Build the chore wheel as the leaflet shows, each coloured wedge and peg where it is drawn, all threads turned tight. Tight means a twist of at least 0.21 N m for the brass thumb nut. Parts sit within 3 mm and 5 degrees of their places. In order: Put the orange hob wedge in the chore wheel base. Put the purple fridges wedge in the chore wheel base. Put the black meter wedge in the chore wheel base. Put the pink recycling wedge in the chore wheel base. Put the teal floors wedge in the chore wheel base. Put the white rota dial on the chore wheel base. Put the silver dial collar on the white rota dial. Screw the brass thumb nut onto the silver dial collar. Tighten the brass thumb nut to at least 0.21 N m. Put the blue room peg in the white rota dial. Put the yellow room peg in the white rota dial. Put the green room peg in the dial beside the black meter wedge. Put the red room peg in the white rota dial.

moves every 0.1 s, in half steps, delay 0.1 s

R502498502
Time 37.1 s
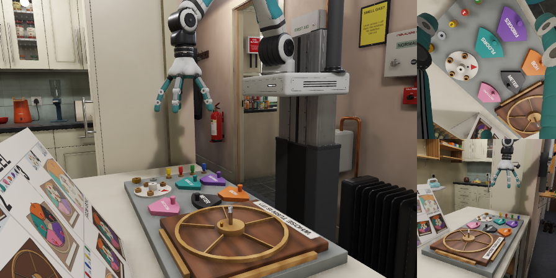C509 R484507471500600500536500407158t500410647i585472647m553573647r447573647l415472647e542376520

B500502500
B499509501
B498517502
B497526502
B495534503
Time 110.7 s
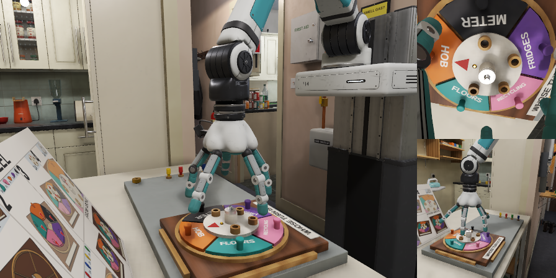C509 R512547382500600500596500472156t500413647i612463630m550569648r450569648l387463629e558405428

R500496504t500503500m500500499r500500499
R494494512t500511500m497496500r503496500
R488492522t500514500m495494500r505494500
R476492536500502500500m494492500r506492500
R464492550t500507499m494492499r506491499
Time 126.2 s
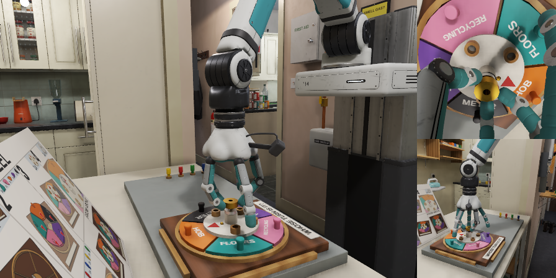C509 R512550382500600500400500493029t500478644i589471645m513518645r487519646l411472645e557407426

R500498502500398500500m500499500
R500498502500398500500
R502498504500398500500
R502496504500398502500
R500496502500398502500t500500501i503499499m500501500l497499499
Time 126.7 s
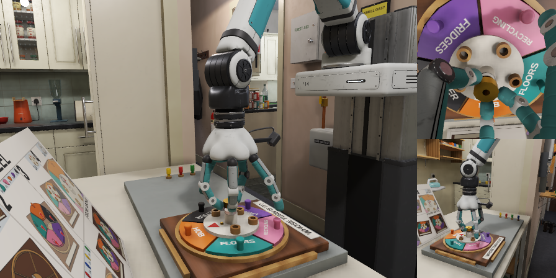C509 R512550382500600500450500413029t500478644i589471645m513517645r487519646l411472645e557407426

R500498502500398500500
R502498502500398500500
R502498502500398500500t500499500i507498496m502502500r499501500l493498496
R502498502500398500500t500498501i511497493l489496493
R500498502500398500500t500498501i511497493m502502501
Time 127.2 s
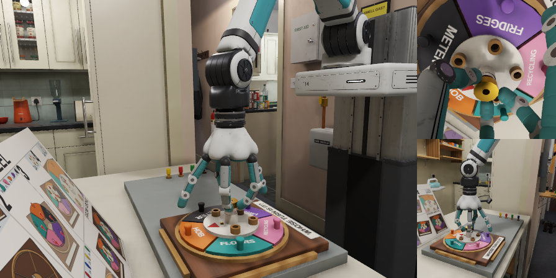C509 R512550382500600500544500410030t500477645i592470644m513518645r487520646l407470644e557407426

R500498504500398500500t500498501i510497493m501502501r499501501l491497493
R500498504500398500500t500498500i509497493r499501501l491497493
R502498502498398500500t500498500i508497493l491497493
R502498502498398500500i507498494m501501500l493497494
R500498502500406502500l496499496
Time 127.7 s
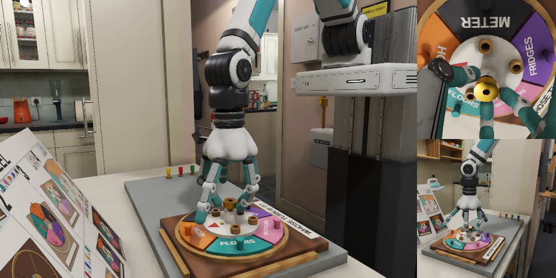C509 R512550382500600500599500487035t500474646i608465633m515521646r485521646l392465633e557407426

R500498502500418502500i503499498r499500500
R502498502500442500500
R502498504500474500500l498499498
Rl498499498
hold
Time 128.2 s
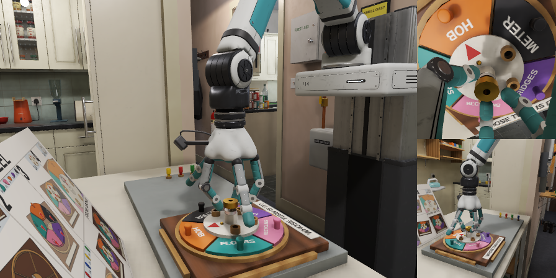C509 R512550382500600500588500548037t500474646i613463629m516521646r484521646l392465633e557407426

hold
R500496502500504500500t500503500m498498500r502498500l495498495
R500496502500506500500t500506500m496495500r503496500
R502498502498506500500t500504500m495493500
R502498502498508500500t500504500m497496500r503496500
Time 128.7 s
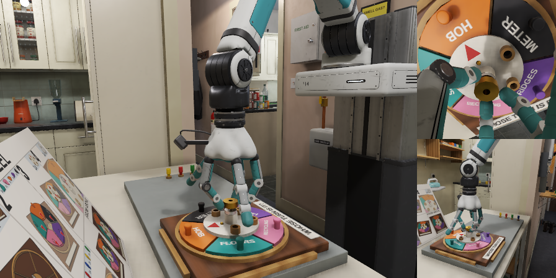C509 R512550382500600500589500546030t500477646i613463629m514519646r486519647l391464633e557407426

R502498504500514500500t500499500m501500500r503496500
R500498502500520500500t500501500m499499500r501500500
R500498502500538500500t500512494i499500501m493490495r506492495l498500498
R500498504500560500500t500521488i495502504m488484489r510485489l501501501
R500498502500580500500t500518489i493503506m489486490r509485490l505502504
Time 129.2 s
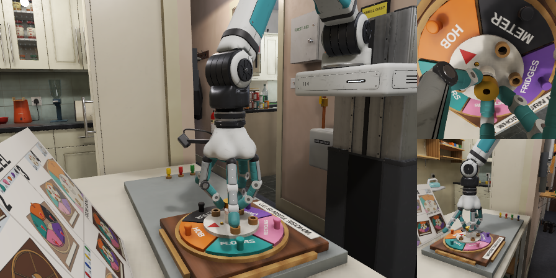C509 R512550382500600500598500522024t500480646i612463630m512515647r489517647l391465633e557407426

R502496502500594500500t500519488i494502505m488485489r510483489l506502504
R500496502500600500500t500521487i494502505m487484488r511481488l505501504
R500496502500602500500t500524484i494502505m486482486r512479485
R500496502500602500500t500527482i494502504m484479484r513477483
R500496502500602500500i494502504l500500499
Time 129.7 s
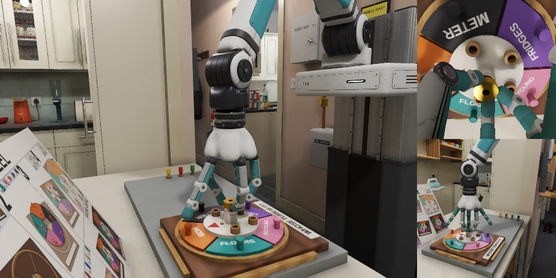C509 R512550382500600500577500436022t500481645i603467638m511515646r490517646l400467640e557407426

R500496502498602500500
R500496502498602500500i494502503m485480483
R500496502500602500500
R500496502500602500500i495501503l497499498
R500496504500602500500i495501502
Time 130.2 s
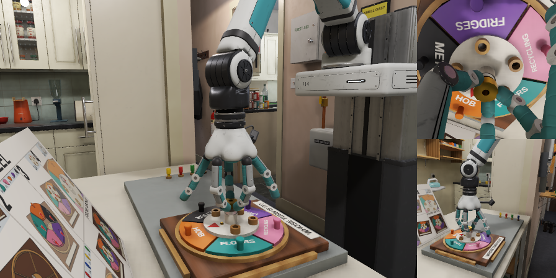C509 R512550382500600500490500400022t500481645i594470643m511515646r490517646l404469643e557407426

R500496504500602500500
R500496504500602500500
R500496504500602500500t500526482i499501501m484480484r512476484
R502496504500602500500
R502496504500602500500
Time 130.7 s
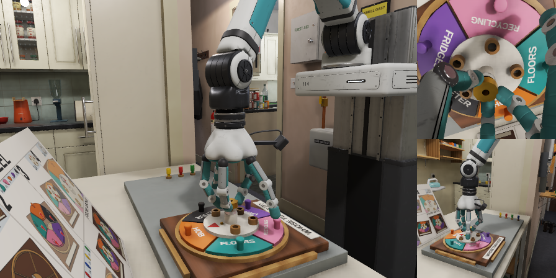C509 R512551382500600500412500452022t500481645i590471645m511515646r490517646l403468642e557407426

R502496504500602500500
R502496504500602500500
R502496504500602500500
R502496504498602500500
R502496504498602500500
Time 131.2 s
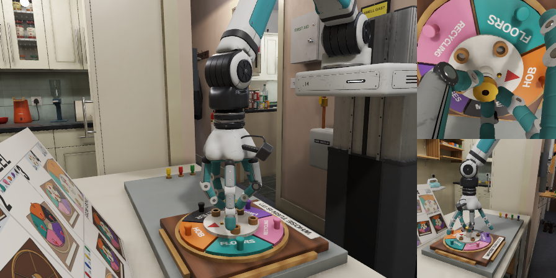C509 R512551382500600500411500546022t500481645i590471645m510515646r489517646l403468642e557407426

R504496504500602500500r512476483
R504496504500602500500
R504496504500602500500
R504496502500602500500
R504496502500600500500
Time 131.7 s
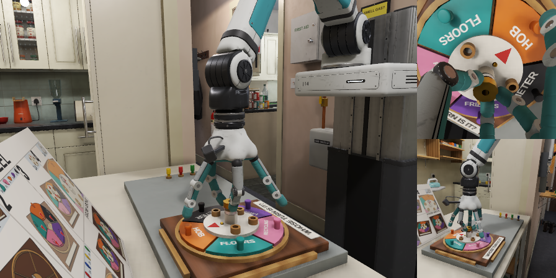C509 R512551382500600500489500599022t500481645i590471645m510515646r489517646l403468642e557407426

R502496502500590500500
R502496502500574500500
R502496502498542500500
hold
hold
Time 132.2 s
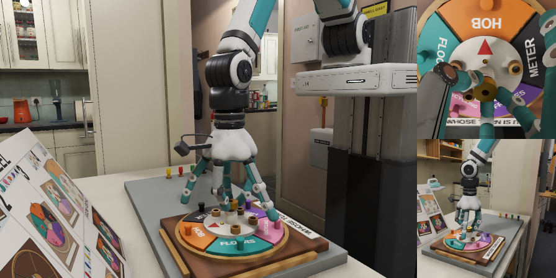C509 R512551382500600500550500586022t500481645i590471645m510515646r489516646l403468642e557407426

R502496500500496500500t500520487m489484488r510482488
R502496500500494500500t500507497m496494497r503493497l499500500
R502496500500494500500t500499500m501500500r500501500
R502496500500492500500
R502498502500486500500t500499499m500500499r500500499
